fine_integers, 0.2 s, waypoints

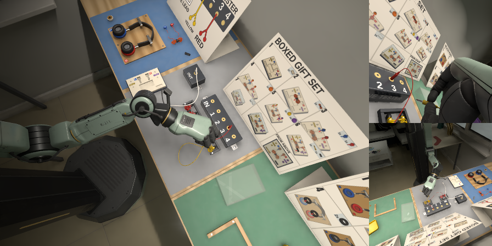R 524 -408 882, 3 -52 -86, 43 -77 48, 0, tips 22 43 129, 25 63 131, 9 53 80, -14 50 70. Camera 367 -433 1532, 22 19 -96, 67 -75 0
52415,-40784,88248,25372,5820,-1204,0,2232,4308,12885,2498,6324,13106,854,5288,7990,-1358,5045,7046

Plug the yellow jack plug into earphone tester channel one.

54463,-40287,88814,24430,7116,-2696,45,2262,4574,12686,2594,5954,12912,853,5292,8008,-1353,4972,7101
